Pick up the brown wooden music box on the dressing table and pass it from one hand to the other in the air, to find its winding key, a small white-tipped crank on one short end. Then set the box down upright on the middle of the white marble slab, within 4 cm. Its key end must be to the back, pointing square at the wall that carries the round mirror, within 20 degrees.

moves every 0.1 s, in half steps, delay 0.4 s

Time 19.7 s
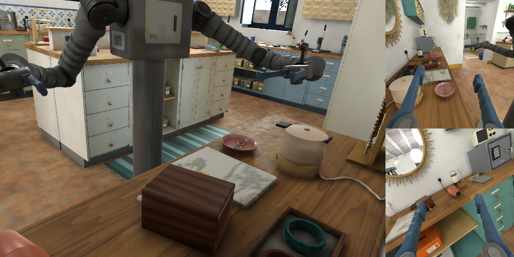C522 R398557406549507413415523453124e368573543 L576546484422507438440519578124e591543600

hold
R512500495502498504500
R533502487505494510500
R561504474510486516500
R583506464514482520500
R601508455517478526500
R612508452519476530500
R616508450520474531500
R616508450520474531500
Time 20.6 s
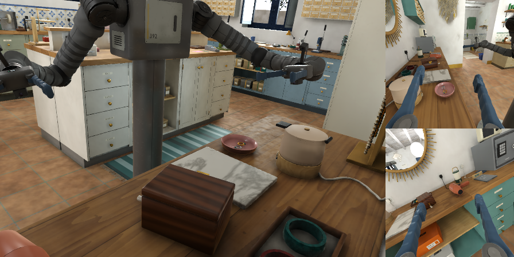C522 R405557403553513416416519450124e365572539 L576546484422507438440519578124e591543600

R616510450520476531500
R616512450520476531500
R616512450520474531500
R616512450520474531500
R603510455517476529500
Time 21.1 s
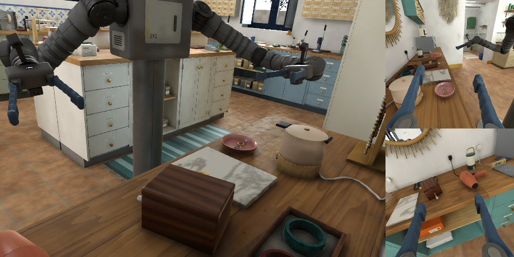C522 R430559392562537431423510436124e352565510 L576546484422507438440519578124e591543600

R588508463514480526500
R573508468513482522500
R568508472511484518500e542414404
R561508471511486515500e550436419
R556508472511488515500
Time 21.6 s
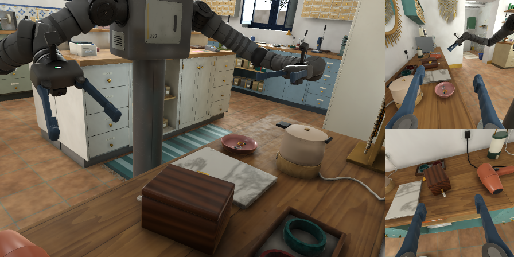C522 R455562382562560450435504424124e353546470 L576546484422507438440519578124e591543600

R558508474511486515500
R566510473512484516500
R580514469513482519500
R591514463514480523500
R595516461516480525500
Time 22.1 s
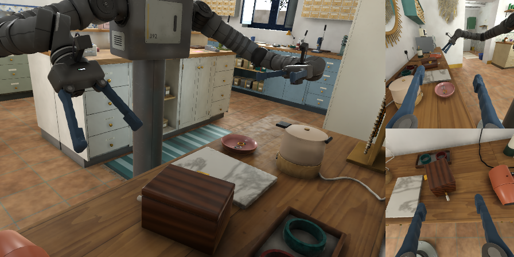C522 R469564375557572462443502418124e362530449 L576546484422507438440519578124e591543599

R591512463514480523500
R573510471510484519500
R554506478507488514500
R529504488503494508500
hold
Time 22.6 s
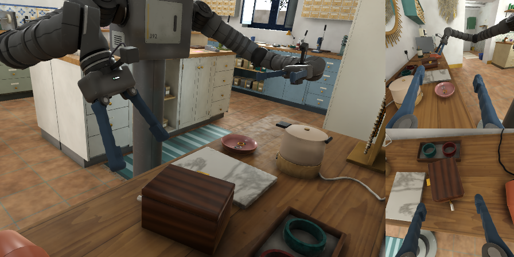C522 R487568367549584478455503411124e389533435 L576546484422507438440519578124e591543600

hold
R500500500
hold
R501504499
R508520497
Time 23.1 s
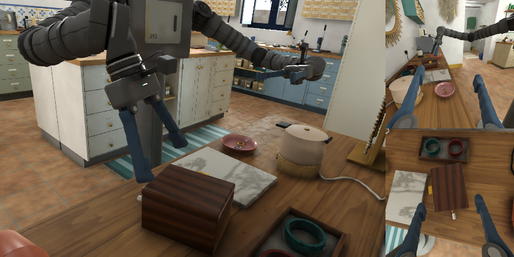C522 R496569364543589486461504408124e408528429 L576546484422507438440519578124e591543600

R519540493500498500500
R529558491500496500500
R533564489
R531558490
R526546491
R519532493
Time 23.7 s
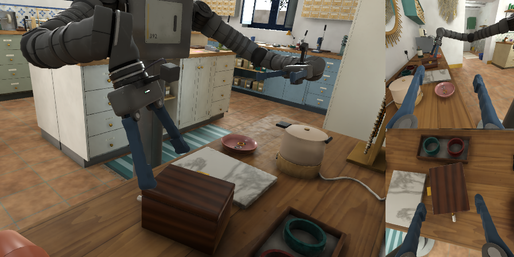C522 R498573363543589486462504408124e409530429 L576546484422507438440519578124e591543600

R514520496
R508514497
hold
R501504496499500501460
R500502497499500501460
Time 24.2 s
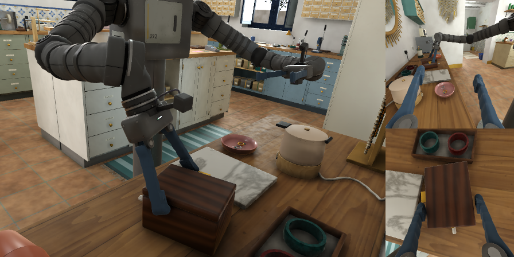C522 R503583362544589487463504407124e417533430 L576546484422507438440519578124e591543600

R500502497499500499460
hold
hold
hold
R500500497500502500490
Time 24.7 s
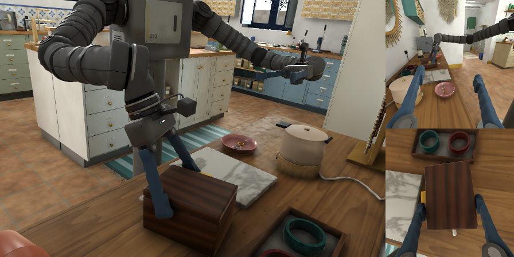C522 R504585361543589487463504407124e419534430 L576546484422507438440519578124e591543600

R500500497500502500490
R499500499500500500490
R499500499
hold
hold
hold
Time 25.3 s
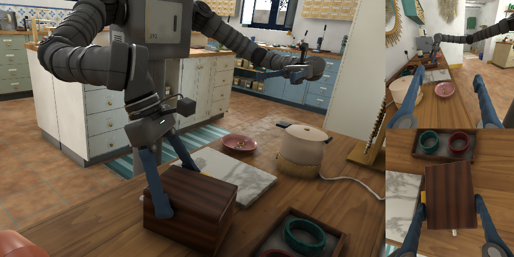C522 R504585361543589487463504407122e418534430 L576546484422507438440519578124e591543600

hold
R500486500 L491498489504498498500
R500472500 L481494476510496495500
R502446507499494499500 L468488461515494489500
R507426514499488499500e495474490 L460486451519492487500
R506414527499476499500 L455484445522490484500
R509416538499468499500 L451484441525490484500
R511426547500460497500 L449484439525490484500
R513442552500456497500 L449486439525490484500
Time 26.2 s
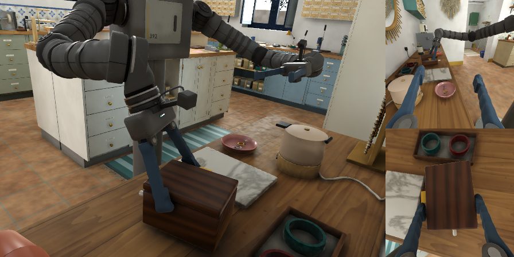C522 R504580362543589487465504406122e418532430 L573545480423514437439517578124e592542598

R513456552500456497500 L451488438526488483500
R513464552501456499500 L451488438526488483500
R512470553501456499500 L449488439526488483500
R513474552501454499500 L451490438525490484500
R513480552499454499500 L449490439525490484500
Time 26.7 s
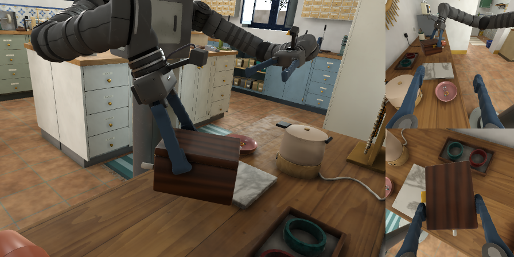C522 R507565371545589499491504400122e417525427 L562542466431534436435510576124e594535590

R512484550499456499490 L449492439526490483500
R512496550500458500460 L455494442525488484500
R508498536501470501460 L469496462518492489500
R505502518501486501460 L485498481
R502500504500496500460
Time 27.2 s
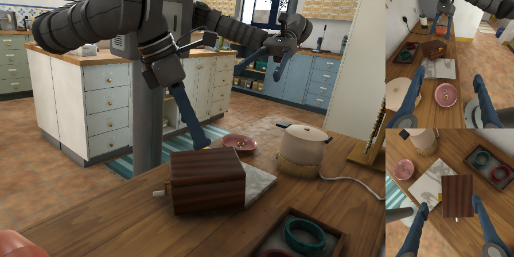C522 R509559382543589514525503403112e419520426 L551539453441554440430504572124e596525575

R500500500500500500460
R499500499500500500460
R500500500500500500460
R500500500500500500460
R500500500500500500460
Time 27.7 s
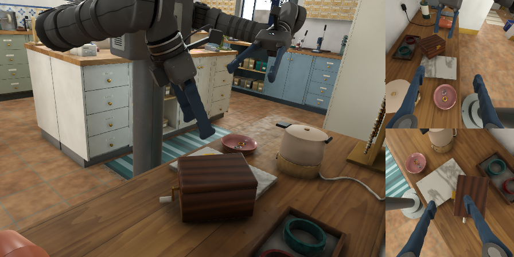C522 R511558388540589521541503409072e422518426 L546539446447563443428501569124e594517563

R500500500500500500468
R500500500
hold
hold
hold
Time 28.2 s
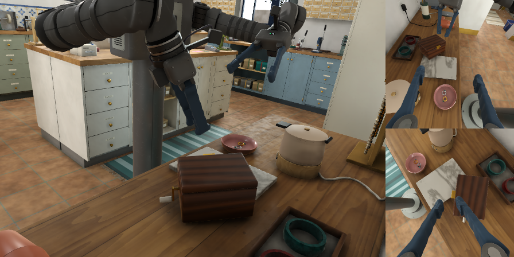C522 R511558388540589521541503409032e421518426 L546539446447563443428501569124e594517563

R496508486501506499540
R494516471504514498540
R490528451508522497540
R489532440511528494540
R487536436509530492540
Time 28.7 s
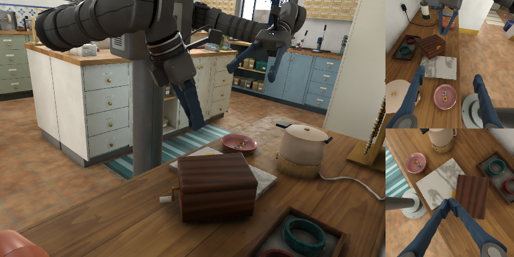C522 R511558388540589521541503409000e421518426 L546539446447563443428501569124e594517563

R488534438508530494540
R490528451507524495540
R492520464505518497538
R496512478
hold
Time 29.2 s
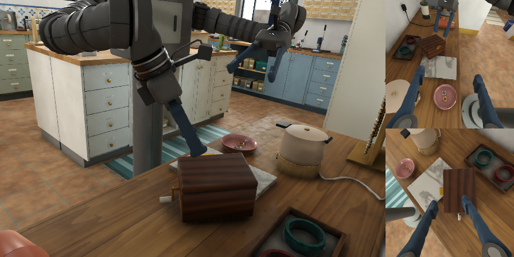C522 R508565376547586519524509403075e423519426 L546539446447563443428501569124e594517563

hold
R500500500
hold
R500504500
R509518502
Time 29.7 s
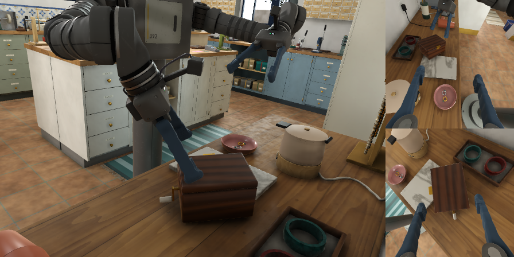C522 R507568370550585517515511402124e426520427 L546539446447563443428501569124e594517563

R519536506
R530554508
R536560510
R535556509
R532544509
R523530507
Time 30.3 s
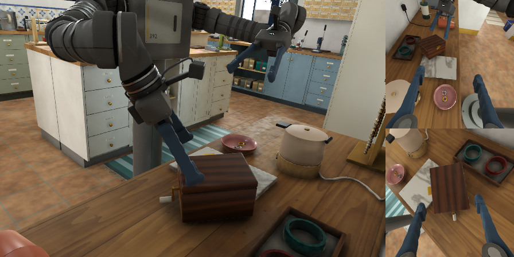C522 R508571371550585517515511402124e427521427 L546539446447563443428501569124e594517563

R514520505497500500500
R509514502
hold
hold
hold
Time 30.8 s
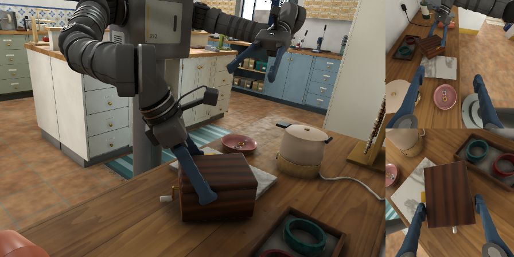C522 R515581372551585518515511402124e433525429 L546539446447563443428501569124e594517563

R501502499500500500460
R501502499500500500490
R501502499500500500460
R501500499500502500490
R501500499500502500490
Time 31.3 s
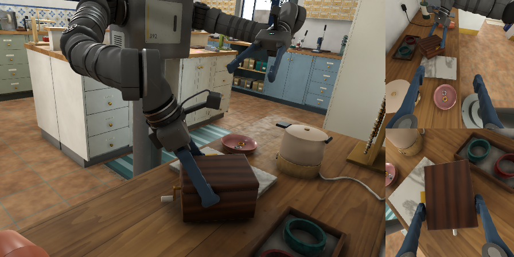C522 R516583373550585517515511402124e434526429 L546539446447563443428501569124e594517564

R501500499500500500490
R500500500499500499490
hold
hold
R500500500500500500500
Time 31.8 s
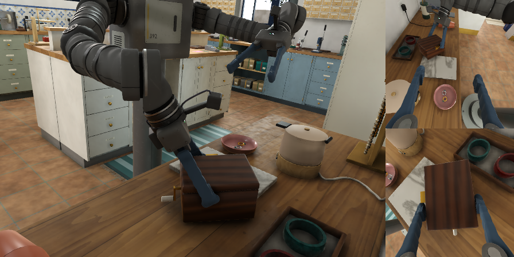C522 R516583373550585517515511402122e434526429 L546539446447563443428501569124e594517563

hold
hold
hold
R500490500
R500478500497500500500
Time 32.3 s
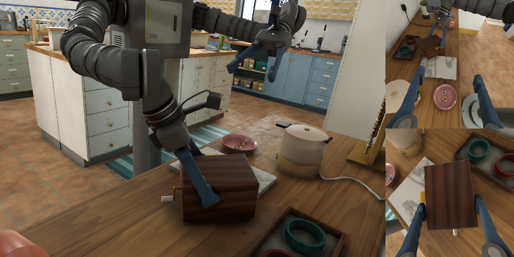C522 R516583373550585517515511402122e434526429 L546539446447563443428501569124e594517563

R499460499493500505500
R500446497488500508500
R500452497488500508500
R499460499489500506500
R499476499495500503500
hold
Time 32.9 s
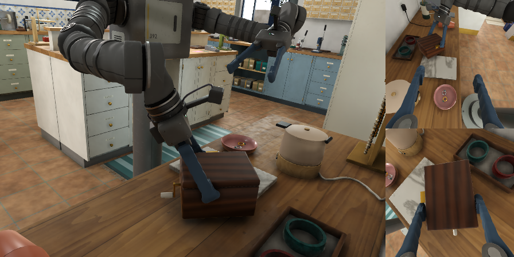C522 R516579373548586515515509401122e433525429 L546539446447563443428501569124e594517563

hold
hold
R499480501 L494500492503498497500
R499466504500496497500 L489498482505498497500
R498448511500490497500 L480498472510496495500
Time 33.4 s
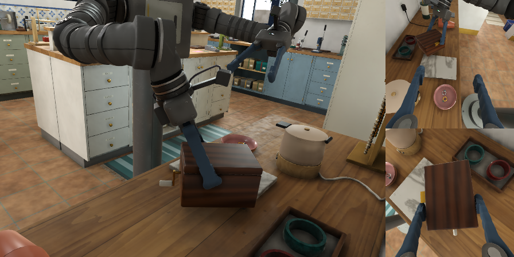C522 R516574373544589510514504401122e431522427 L546539446447563443428501569124e594517563

R498442520500482497500e501478496 L476498463512496492500
R499444531501472499500 L470498458514494491500
R500450540501466499500 L469498454515494489500
R497460546501460499500 L469498451515492489500
R497468548499458499500 L469500451515494489500
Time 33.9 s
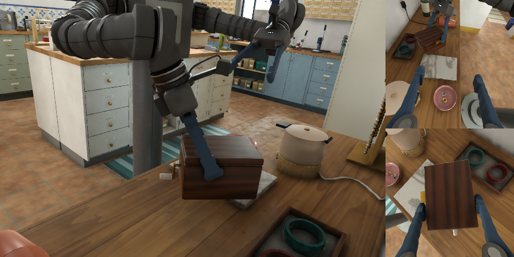C522 R516568374544589511518503402122e430520427 L544539443449566445427500568124e593516560

R496476550499456499500 L469500451515492489500
R498480551501454499500 L469502454515494489500
R496486550501454499500 L469502454515492489500
R496488550501456499500 L469504454515494489500
R496490547501458499500 L470506452515492489500
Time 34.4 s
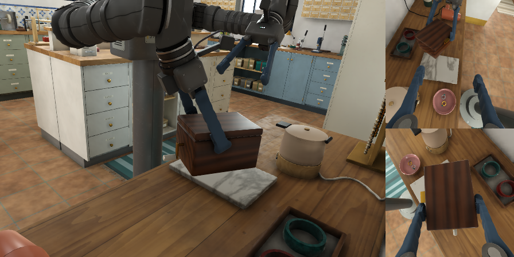C522 R515560383539589522544503410122e431515426 L537539433457576451424498565124e586507545

R496492544501462499500 L470506452515494489500
R497494537501466499500 L472510456514494491500
R498496533500472500500 L475508462511494491500
R497496524500478500500 L480508472508496494500
R498494517500486500500 L486506480505496494500
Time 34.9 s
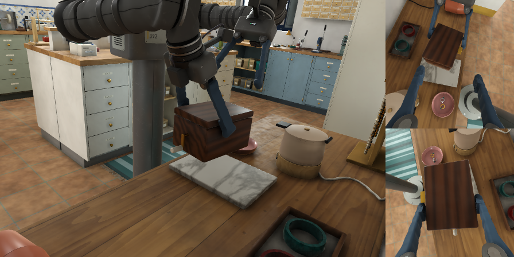C522 R515558394529589534572503431122e433511426 L530540422465584459420496560124e574499531

R499494510501492499500 L492504488
hold
hold
L499500501500500500500
L499500501
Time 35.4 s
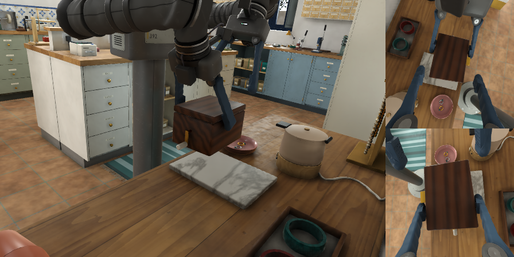C522 R514557400522589539583503445122e435509426 L525541415471589464418496557124e561494520

L500504500
R499496499503500500500 L497520495500502500500
L491540489500504500500
L485558481500506500500
R500496500 L482564478
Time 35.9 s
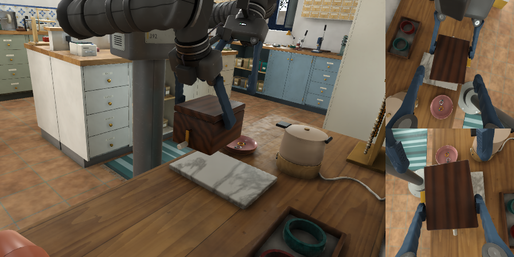C522 R514557400522589539584503446122e435509426 L525542415471589465418497557124e560494519

L482558478
L483548480
L488532484500500500500
L491520489
hold
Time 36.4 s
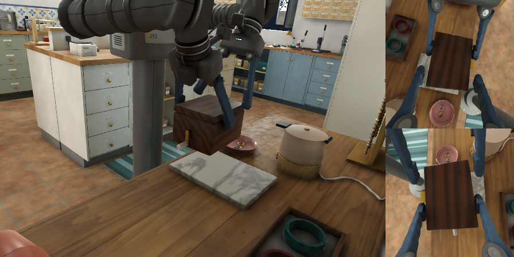C522 R514557400522589540584504446122e435509426 L523552411470589466420496560124e556499517

L497504497
hold
hold
L499500499500500500460
L499500499500500500460
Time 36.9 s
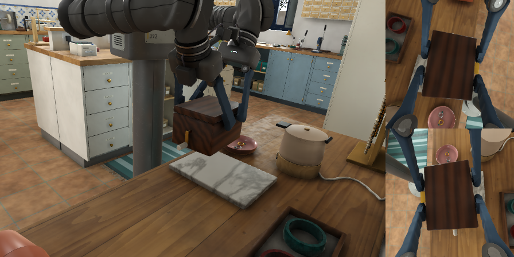C522 R514558400522589540584503446122e435509426 L521557409470589466420496560124e551502514

L499500499500498500460
hold
hold
L500498500500498500490
L499498499500498500490
L499498499500498500490
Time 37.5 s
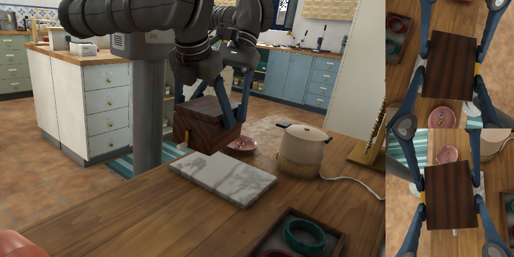C522 R514557400522589540584504446122e436509426 L521558409470589466420496560124e551502514

hold
hold
hold
hold
R503500503500502500510
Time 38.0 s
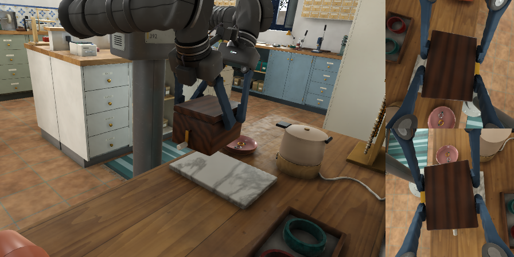C522 R514557400521589540584504446122e436509426 L521557409470589466420496560122e551502514

hold
R499492499
R494476489
R483454477
R468438464
R448430457 L503492500497498500500
R425428452 L503494500497492500500
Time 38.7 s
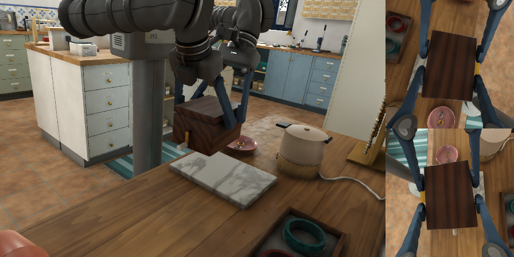C522 R514557399522589540584503446124e436509426 L521558409469589467420495560122e551503514

R402438457 L503496500497484500500
R387452465 L504496501499476501500
R381470475 L504498501499470501500
R384482486e405498496 L504498501499462501500
R400490492 L507498501499458501500
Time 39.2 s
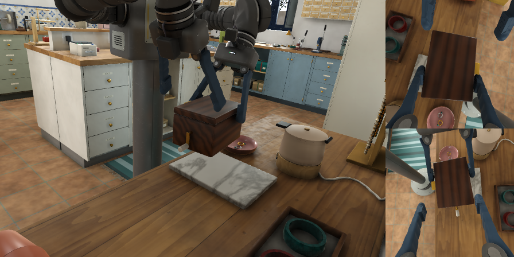C522 R504543391522589540584504445124e434499426 L521558408472589465418497557122e551502514

R420494496 L507498501499456501500
R448498499 L507498501499454501500
R472500502 L507500501497454500500
L506500502499454499500
L507502504497454500500e497498497
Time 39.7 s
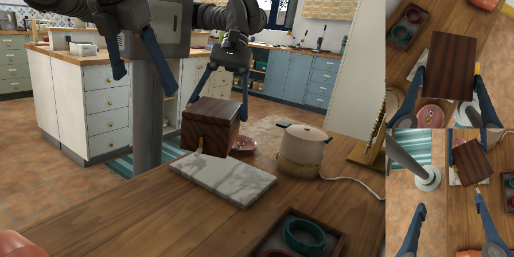C522 R480537386522589539584503445124e415495425 L522558409482589459406497533122e555502516

L506502502499454501500e493500496
L506504502499456501500
L506504502500456500500
L506504502499454499500
L504506504497454500500
